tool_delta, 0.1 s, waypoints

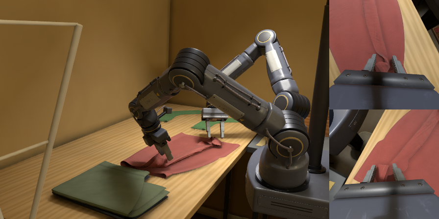R 235 450 1410, 3 84 -54, -100 0 -5, 47. L 17 456 1180, 40 88 26, 54 0 -84, 45. Base. Camera 507, 1 23 97, 100 -3 0

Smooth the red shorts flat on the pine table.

R501504497500487500500 L501495498501493500504
